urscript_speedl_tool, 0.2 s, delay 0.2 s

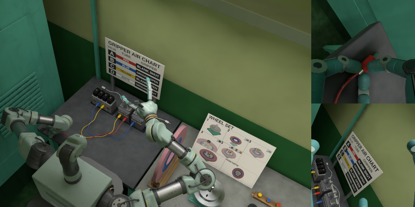R 30 1047 924, -30 7 95, 94 -13 31, 142, tips 0 -82 147, 71 41 147, -71 41 147. L -513 1629 1088, -52 79 32, -67 -62 41, 11, tips 0 16 132, 12 -5 133, -11 -5 133. Base. Camera 1637, 7 77 64, 100 -9 0

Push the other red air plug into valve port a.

speedl(in_tool([0.000, 0.000, 0.000, 0.00, 0.00, 0.00]), a=5) # right
rq_move(0) # right
set_thumb([0.000, 0.000, 0.000]) # right
set_index([0.000, 0.000, 0.000]) # right
set_middle([0.000, 0.000, 0.000]) # right
speedl(in_tool([0.002, 0.025, -0.031, 0.00, 0.00, 0.00]), a=5) # left
rq_move(255) # left
set_thumb([0.000, 0.000, 0.000]) # left
set_index([-0.012, 0.007, -0.011]) # left
set_middle([0.009, 0.005, -0.010]) # left
set_base([0.000, 0.000, 0.00])
